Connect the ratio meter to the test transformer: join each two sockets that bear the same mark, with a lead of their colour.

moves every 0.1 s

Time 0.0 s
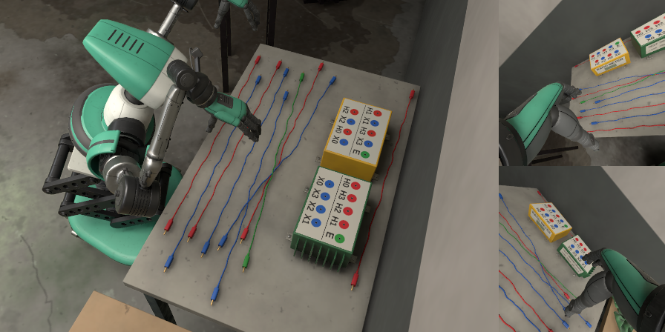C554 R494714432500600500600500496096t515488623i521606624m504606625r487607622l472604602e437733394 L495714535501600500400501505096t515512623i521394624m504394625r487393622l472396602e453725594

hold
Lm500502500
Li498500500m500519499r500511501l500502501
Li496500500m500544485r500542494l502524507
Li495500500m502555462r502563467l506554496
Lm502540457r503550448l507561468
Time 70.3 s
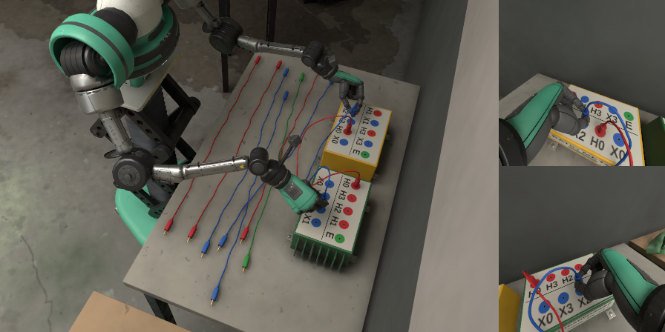C554 R556760409561574527547494412002t515536623i516560625m507545563r490543556l478542551e430740419 L591761493520576438405500470002t515466624i516442625m507455563r490457556l478458551e487744561

Rt502504499i500495498l501500501 Lt501495499i501505499l500500501
Rt501504499i500495499m500500501r500499501 Lm500500501r500501501
Ri500496499 L500500500
Rm500500502l500500501 Lm500500502
hold
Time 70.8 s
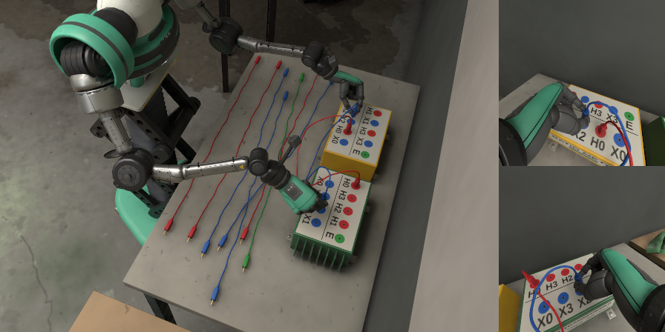C554 R556760409561574527546494412003t516535624i516560625m507545564r490542557l478541552e430740419 L591761493520576438405501469003t516466624i516442626m507455564r490458557l478458552e487744561

hold
hold
R500500500
hold
R501503500501500499500 L499503501499499500500
R501507501502500498500 L499506501497499499500
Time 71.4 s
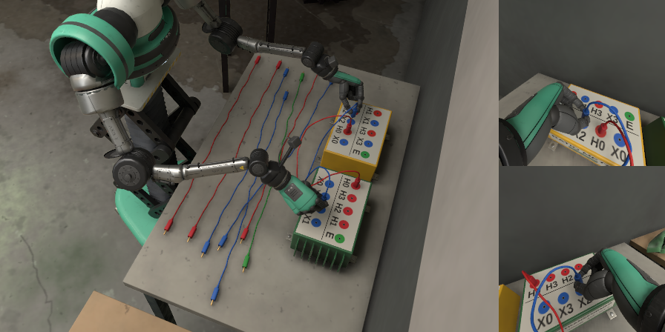C554 R556761408562574527546494412003t516535624i516560625m507545565r490542557l478541552e430740420 L591762493521575438405500469003t516466624i516442626m507455565r490458557l478458552e487745561

R501510501503500498500 L499508500497500498500
R501509501502500498500 L499508500
R500509500 L499508500
R500508500 L500507500
R500507500t500505499i501494499r500500501 L500505500
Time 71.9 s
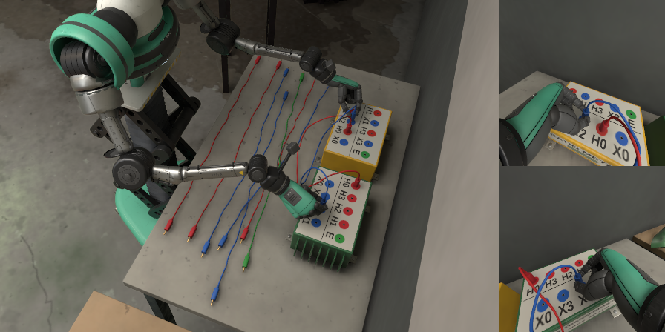C554 R557766409563572529546495412003t516535624i516560625m507545565r490542557l478541552e429742421 L591766493522574436405501469003t516466624i516442626m507455565r490458557l478458552e485746561

R500506501 L500505500
Rt499506498i501494498 Lt500493498i501507497r500500501l501501501
R500504500t499507498i501492497m500500499r500500499 Lt500492498i501508497m500500499r500499500l501500500
Rt499509497i501491497l501500499 Lt500490497i501509497
Rt499510497i501490497m500500498r500501498 Lt500489497i501510497m500500498r500499499
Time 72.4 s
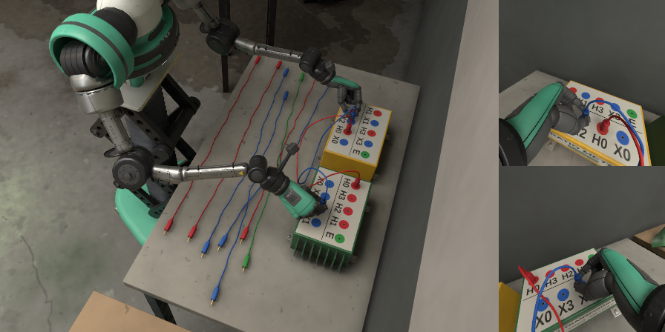C554 R557766409564571529546495412002t516535624i516559625m507545564r490542557l478541552e429742422 L591766493522574436405501469002t516466624i516442625m507455564r490457557l479458552e485746561

Rt500512496i502489496l500500499 Lt500488496i502512496r500500499l500500499
Rt499513496i502487496 Lt500487496i502514495
R499504499t501523491i504478490m499500501 L500502500t502477491i505523490m500500501
R499506498t503535482i507467481r500500501l501500501 L500504499t504465482i507535480l500500501
R498508498t504537480i507464478m499500500r499500500l501500500 L500506499t504462480i508537478m499500500e501500503
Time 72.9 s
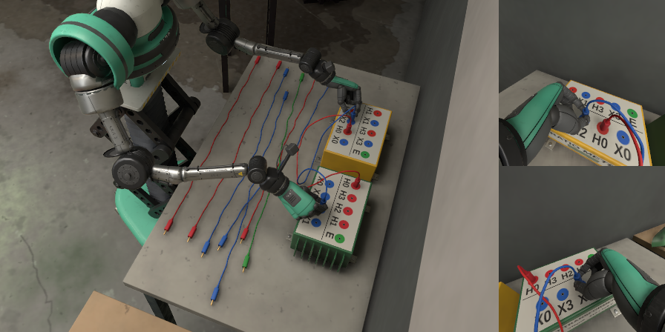C554 R556767409564571529546495412000t516537624i517558625m506545564r490543557l478541552e429742422 L591767493522574436405502469000t516464623i516443625m507455564r490457557l478459552e484746561

R498511498t503537480m500500499 L499509498i508538477m500500499l501500500e502499506
R499512499r500500499 L500512499t504463480l500500499e501499505
R500514500 L500514499
R500517500 L500515499r499500499
R500518500 L500515499
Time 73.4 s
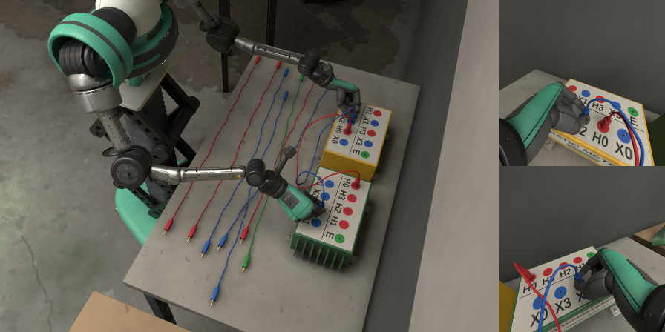C554 R556769409565571529546494412000t517537623i516558625m506545563r490543556l478541551e429743422 L591769493523573435405503469000t517464623i517442625m507455563r490457556l478459551e485746563

R501517500 L500516499
hold
hold
R501510500 L501510498
R501504500 L501505499
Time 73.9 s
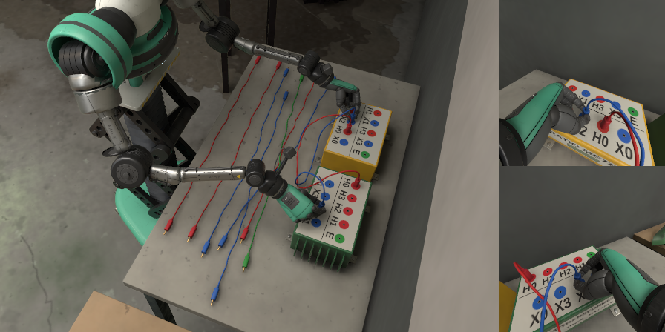C554 R556769409565570529546494412000t518537623i516558625m506545563r490543556l478541551e429743422 L591769493523573435405503469000t517463623i517442625m507455563r489457556l478459551e485746563

R501501499 L501501499
R500498499t503537480 L501499499
L501499500
hold
Rt504535482i507467482
Rt504536481i507466481
Rt505537479i508465479 L500499500
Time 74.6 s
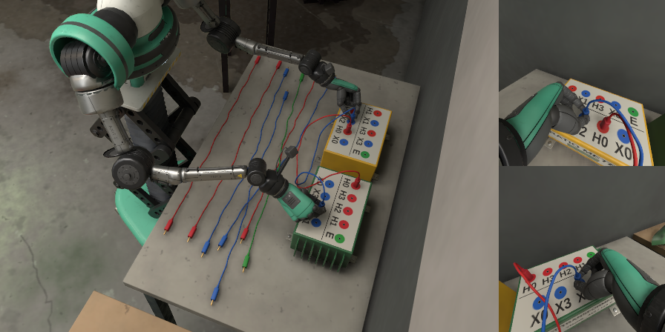C554 R556769409563572529546495412000t517537624i516558625m506545563r490543556l478541551e429743422 L591769493522574436405501469000t516464623i516442625m507455563r489457556l478459551e485746563

R500499499
L500498500t505466482i507536479
Lt504473488i506529486m500499499r500499499l500499499
Lt503480493i504522491m500499498
Lt503479492i504523490m500500499
Lt503479492i504522491l501500500
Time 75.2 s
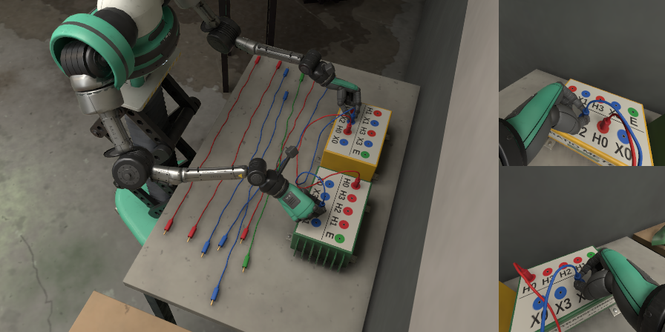C554 R556769408563572529546495411000t517537624i516558625m506545563r490543556l478541551e429742422 L591768493522574436405501469001t516465624i516442626m507454562r490456555l477458550e485746563

Rt503529486i506472486 Lt502484495i503516494
Rt501510497i502490497 L500500500t501495498i500505498l500500501
Rt500499500i500501500 Lt500501500i498500500m500499500l499500500
Rt500499500i500501500 Lt500501500i499499500
R499498500t500499500i499502500 L499499500t500501500i499498500
